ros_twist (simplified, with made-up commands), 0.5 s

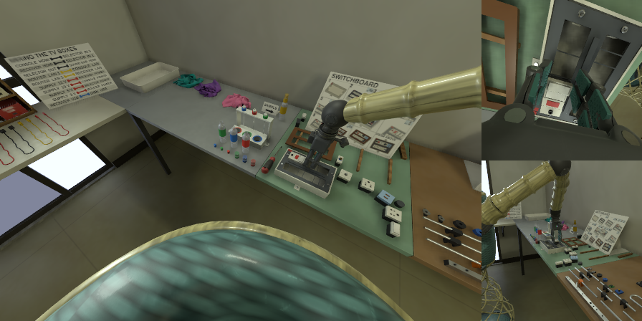R 637 -131 70, 2 -1 -100, -97 25 -2, 43. Base. Camera 122 23 603, 60 20 -77, 31 -95 0

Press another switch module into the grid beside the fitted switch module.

twist: {linear: {x: 0.000, y: 0.000, z: -0.029}, angular: {x: 0.00, y: 0.00, z: 0.00}}
gripper: {position: 0.034}
cmd_vel: {linear: {x: 0.000, y: 0.000}, angular: {z: 0.000}}
